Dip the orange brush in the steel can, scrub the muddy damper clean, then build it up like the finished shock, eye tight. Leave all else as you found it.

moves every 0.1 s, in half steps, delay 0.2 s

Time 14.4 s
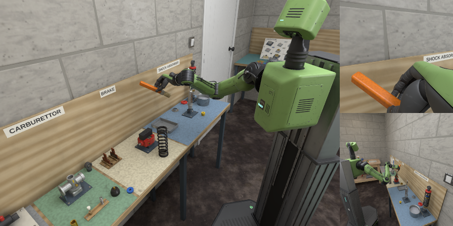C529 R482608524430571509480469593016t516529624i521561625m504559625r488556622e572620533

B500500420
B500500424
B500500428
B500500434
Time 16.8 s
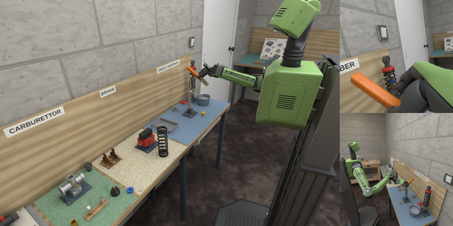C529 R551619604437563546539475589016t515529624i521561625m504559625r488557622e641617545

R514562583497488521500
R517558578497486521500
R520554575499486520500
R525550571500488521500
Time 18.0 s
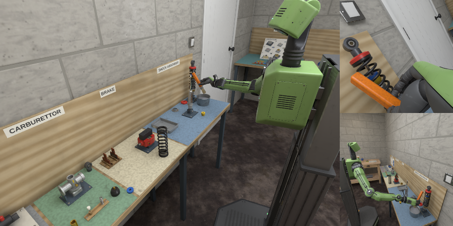C529 R559647641412537530528488595016t515529624i521561625m504559625r487557622e636621544

R503524500
R506550500500498500500
R504566502
R503568503
R500560500
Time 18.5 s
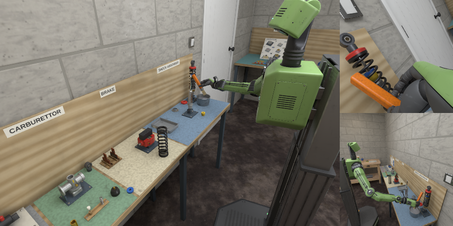C529 R560652641412537530527489596016t515529624i521561625m504560626r487557622e634623543

R500548500500502500500
R500534500
R499524498500502500500
R500512500
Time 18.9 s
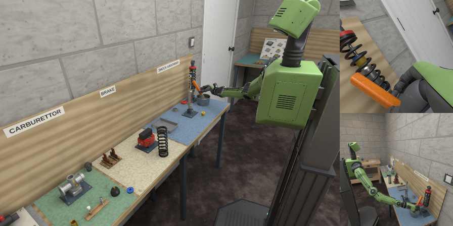C529 R560665641412536530527488595016t515529624i521561625m504560626r487557622e624626541

hold
hold
hold
R500482500
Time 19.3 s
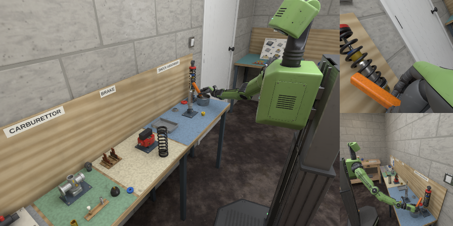C529 R560668641412536531528488595016t515529624i521561625m504560626r487557622e620626541

R500464500500498500500
R502450499
R503440497500498500500
R499428498
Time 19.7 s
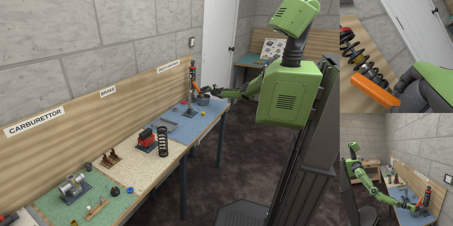C529 R560664641412537530528489595016t515529624i521561625m504560626r487557622e624626541

R493416498503502497500
R479402494510504484500
R465392488519506470500
R455388473524506461500
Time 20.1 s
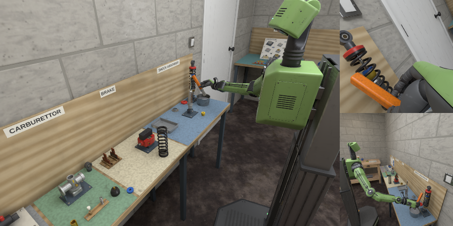C529 R560650641412537530528488595016t515529624i521561625m504560626r487557622e635622543

R451390458523506456500t500529489m500493497
R451398440522506458500
R454406426517504459500
R457416413511502461500
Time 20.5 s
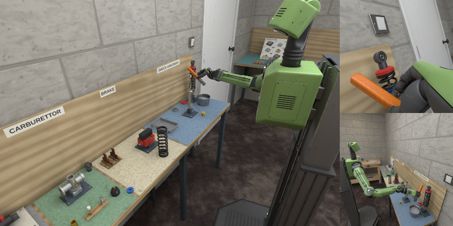C529 R552627636426553541526466591016t515529624i521561625m504559626r487557622e638616547

R459428403508500464500
R459442398502496466500
R458452393498492467500
R453466390492486470500
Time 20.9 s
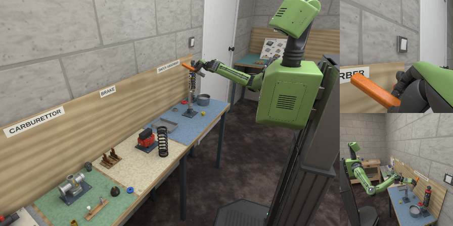C529 R544610619444568548515451586016t515529624i521561625m504559625r487557622e632616547

R444480392488480471500
R434500399484474469500
R426518408480470467500
R422548425476470466500
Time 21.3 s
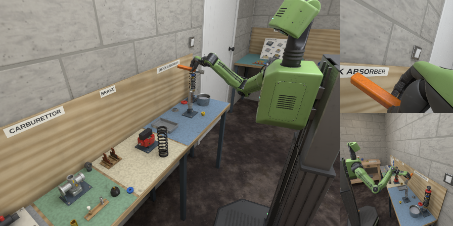C529 R535602596457581541496453588016t515529624i521561625m504559625r487557622e614622543

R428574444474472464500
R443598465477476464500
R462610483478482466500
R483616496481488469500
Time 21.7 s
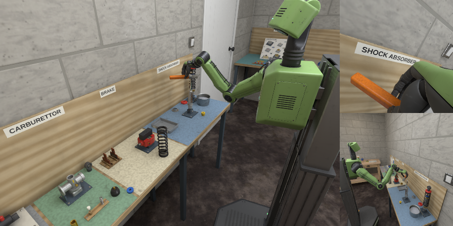C529 R521612578473594519468472590016t515529624i521561625m504559625r487557622e592626532

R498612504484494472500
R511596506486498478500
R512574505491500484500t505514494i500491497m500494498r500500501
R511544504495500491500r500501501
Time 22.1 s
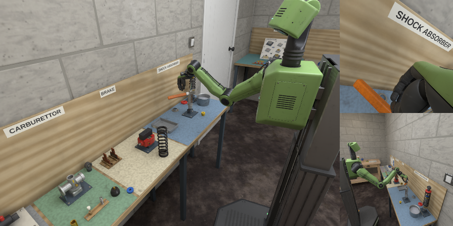C529 R518639576498600502454497589000t513546619i521552622m504554623r488552619e587630526

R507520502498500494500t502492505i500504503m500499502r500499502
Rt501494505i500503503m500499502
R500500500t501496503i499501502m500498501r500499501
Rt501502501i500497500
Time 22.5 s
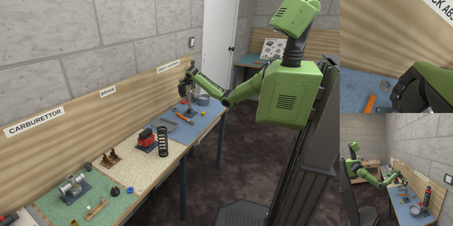C529 R520647577505600499454503589000t514545621i522553623m504552624r488552621e588631526

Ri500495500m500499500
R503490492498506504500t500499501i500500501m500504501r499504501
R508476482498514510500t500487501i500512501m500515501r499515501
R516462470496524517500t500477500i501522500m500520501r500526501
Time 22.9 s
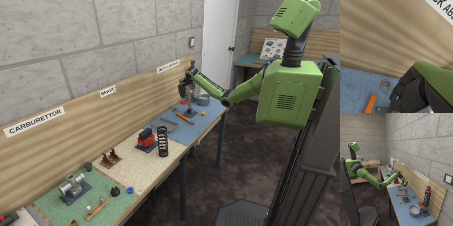C529 R520647577505600499454503589000t515541624i521553626m504551625r488551622e588631526

R524452461494532521500t500477500i500522499m500521500r501519499
R527450458494532521500t500485499i500515499m500514499
R525458462496528520500i499506499m500508499r500506499
R518472472496520514500r500504500
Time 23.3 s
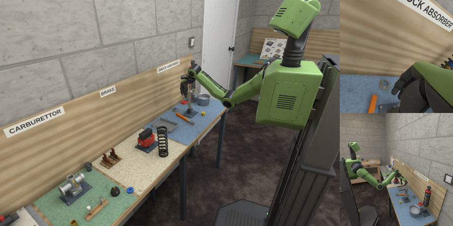C529 R523640571493600496469501595034t515522625i522572626m504571626r487573623e591632526

R510484484497512508500
R505494493
hold
R500500500
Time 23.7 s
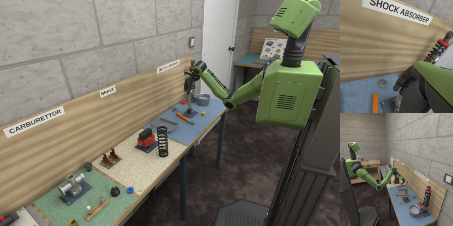C529 R526633565481598495484502599048t515515624i521578625m504578625r488578622e593634525

hold
hold
B498500505
B493500516
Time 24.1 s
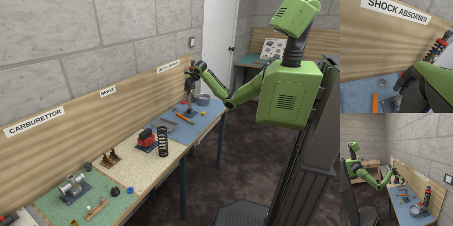C529 R527633565481598495484502599048t515515624i521578625m504578625r488579622e593634525

B487500530
R500498497 B481499544
B476499556
R499498496 B472498565
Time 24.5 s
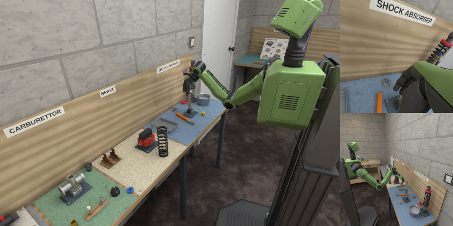C529 R523633560482598494480502598048t515515624i521578625m504579625r488579622e591634523

B470498571
B468498575
B468498574
B469498572
